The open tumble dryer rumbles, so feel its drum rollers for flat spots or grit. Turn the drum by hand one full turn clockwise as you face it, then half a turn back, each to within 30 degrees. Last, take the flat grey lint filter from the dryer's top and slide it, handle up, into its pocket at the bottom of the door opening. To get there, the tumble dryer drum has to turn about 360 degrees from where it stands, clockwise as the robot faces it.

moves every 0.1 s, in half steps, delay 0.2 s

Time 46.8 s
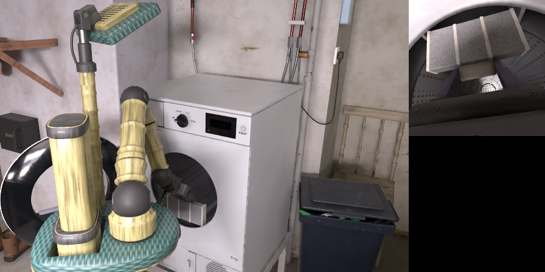C520 R483699595538571560415501553069e437583564

R499552498
R499554498
R500552500e506556526
R499546498e512548521
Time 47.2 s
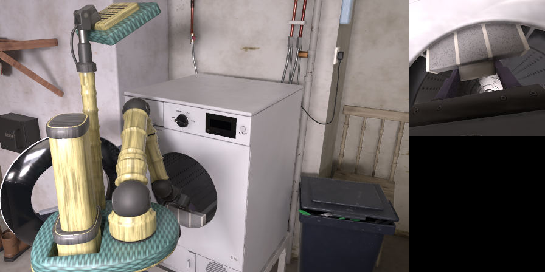C520 R483709595538571560415500553069e437592570

R499538498e508540516
R500526500e501530511
R500516500e501518506
R500506500e499508503
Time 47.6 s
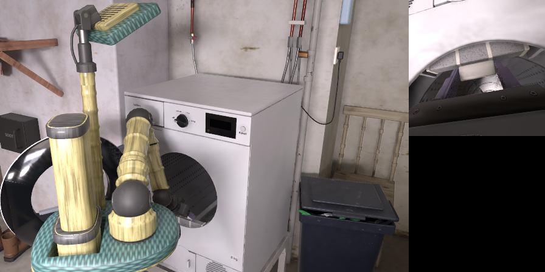C520 R483719595538571560415500553069e438603575

hold
hold
R500500500500500500519
hold
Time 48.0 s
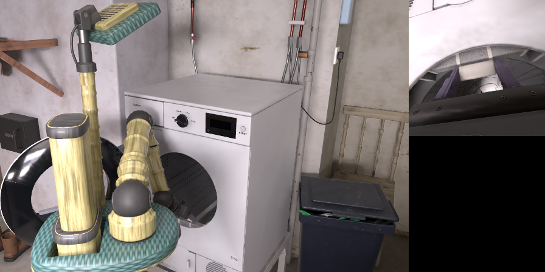C520 R483720595537571560415500553069e438606576

hold
hold
R499496498500500500522
R497482493498500501500
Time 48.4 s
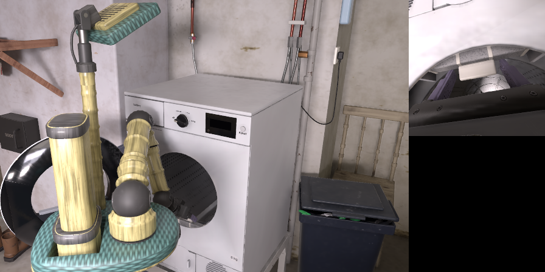C520 R483720595537571560415500553088e439606576

R492464488495500503500
R484444477486500507500
R475432463479500512500
R470430452477500516500
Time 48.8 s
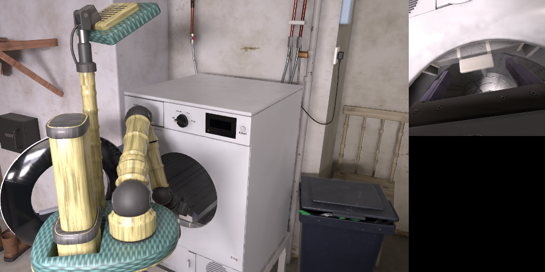C520 R481713592535575556415501553110e438595571

R470436448473500518500
R474450455476500514500
R479466466481500511500
R488484484488500508500
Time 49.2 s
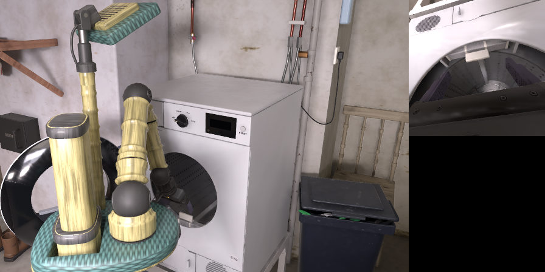C520 R475699581526587542415500553110e441572556

hold
R500500500
hold
hold
